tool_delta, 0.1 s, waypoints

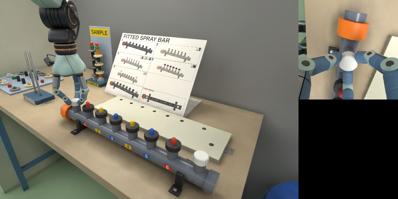R -241 257 534, 0 100 -1, 82 1 57, 24, tips 0 -20 147, 18 10 147, -18 10 146. Base. Camera 353, 0 43 90, 100 -1 0

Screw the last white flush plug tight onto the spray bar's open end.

R501501500500500555486t500509497i491495496m509495496
